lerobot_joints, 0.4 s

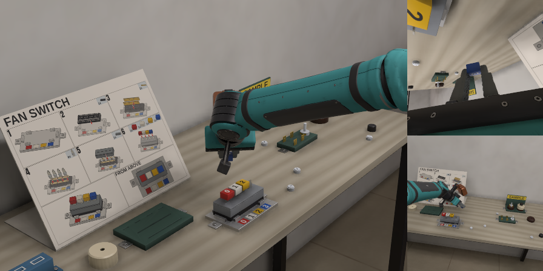R joints 9 -16 128 -48 44 75, 554 -194 97, 40 -58 -71, 83 56 0, 21. Camera -122 951 715, 50 -77 -39, -84 -54 -3
{"j1.pos": 9.0, "j2.pos": -15.6, "j3.pos": 128.1, "j4.pos": -47.6, "j5.pos": 44.0, "j6.pos": 75.3, "grip.pos": 19}

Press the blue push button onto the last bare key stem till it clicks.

{"j1.pos": 1.4, "j2.pos": -14.4, "j3.pos": 127.2, "j4.pos": -49.2, "j5.pos": 65.0, "j6.pos": 97.9, "grip.pos": 0}
